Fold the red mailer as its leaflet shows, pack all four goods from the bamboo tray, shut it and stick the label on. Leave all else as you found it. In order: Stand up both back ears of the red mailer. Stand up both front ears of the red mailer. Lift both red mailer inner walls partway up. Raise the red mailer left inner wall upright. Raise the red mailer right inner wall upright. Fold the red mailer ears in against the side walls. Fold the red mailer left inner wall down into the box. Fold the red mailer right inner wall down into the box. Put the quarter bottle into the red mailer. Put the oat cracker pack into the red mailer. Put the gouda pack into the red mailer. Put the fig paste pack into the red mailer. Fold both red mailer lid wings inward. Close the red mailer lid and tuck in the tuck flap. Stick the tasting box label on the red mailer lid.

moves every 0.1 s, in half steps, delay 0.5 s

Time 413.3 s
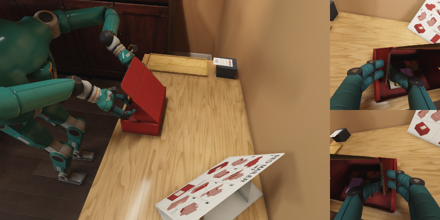C547 R472643382578561514504517402000t500495645i512509646m488510645e394576315 L480644439570561463466483407000t500506645i512492647m488491645e427607535

hold
Rt500519488i500479491m500491496
Re501514497
Rt500520488i500478491m500490496e497536486
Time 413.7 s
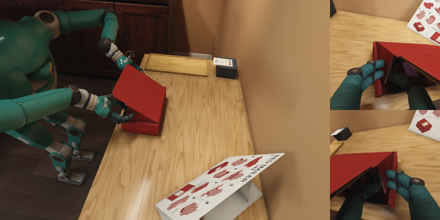C547 R469650382580558515506517402000t500495645i512509645m488510645e394582313 L477651440572558461465483408000t500507645i512492647m488491645e426612536

Re494550481 Le502502495
Re493550483 L504506495
Re495554487 Lm500505498
Re492558486
Re494554490
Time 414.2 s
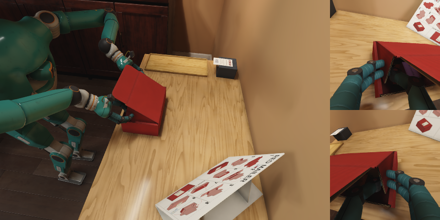C547 R469650382580558515506517402000t500494645i512509645m488510645e394583313 L477651440572558461464483408000t500507645i512492646m488491645e426612536

Re493554492
Re495558496
Re492560498
Re493564499
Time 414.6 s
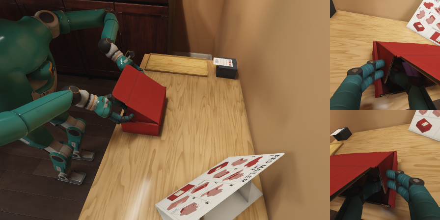C547 R469650382580558515506517402000t500494645i512509646m488510645e392593309 L477651440572558461464483408000t500507645i512492646m488491645e426612536

R502504503e492564502
Re491566505
Re491566509
Rt500521487m500491496e492572514
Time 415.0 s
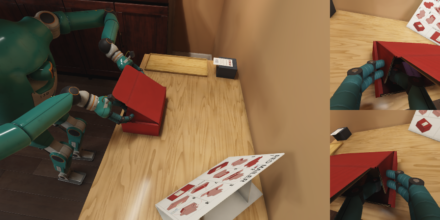C547 R470650382580558515506517402000t500494645i512509646m488510645e391605307 L477651440572558461464483408000t500507645i512492646m488491645e426612536

R501506502e492574518
Re490576524
Rt500520488i500480492m500492497e491576530
R503504501t500510495i500490497m500496499e493556524
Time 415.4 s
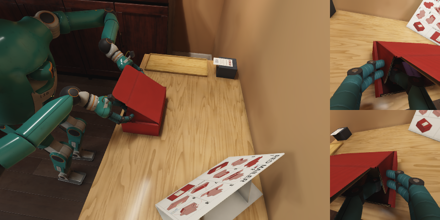C547 R470649382580558515507517402000t500494645i512509646m488510645e388622307 L477651440572558461464483408000t500507645i512492646m488491645e426612536

Rt500499500i500500501m500501500e498528513
R501504502499500503500t500498500i500501500m500501500
Rt500498500i500503500m500503500 Li500523489
Rt500497499i500503499m500503499
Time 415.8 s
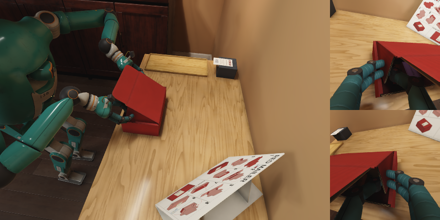C547 R469650382580558515507517402000t500494645i512509646m488510645e386633310 L477651440572558461464483408000t500507645i512492646m488491645e426612536

R502506499t500489500i500508499m500509500
Rt500481500i500518499m500519500
Rt500476500i500526499m500529500
Rt500473500i500527500m500529500
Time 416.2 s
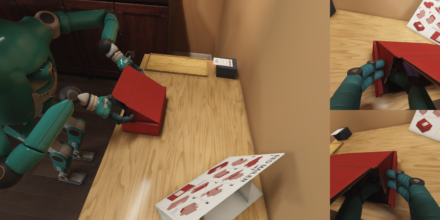C547 R469650382580558515507517402001t500492646i512511647m488511646e385640313 L477651440572558461464483408000t500507645i512492646m488491645e426612536

Rt500472500i500527501m500528501
Rt500479500i500517501m500516501
Rm500506500
hold
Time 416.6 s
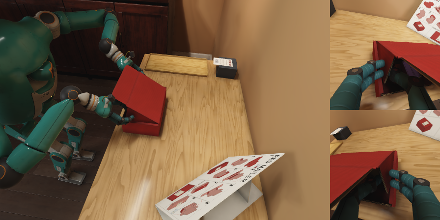C547 R470650383580558515507517402020t500482645i512519646m488520646e386640313 L477651439572558461464483408000t500507645i512493646m488491645e426612536

hold
R501500497503498501500
hold
R496498497504494500500 Li500524488m500504498
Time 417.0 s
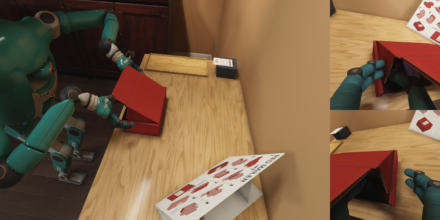C547 R470650383580558515507516402084t500451646i512550647m488553647e386641313 L477651439572558461464482408000t500507645i512493646m488491645e426612536

R489496497508488498500
R484492495512484498500
R476488495515480498500 Lt500481489i500523489
R473484497517478497500
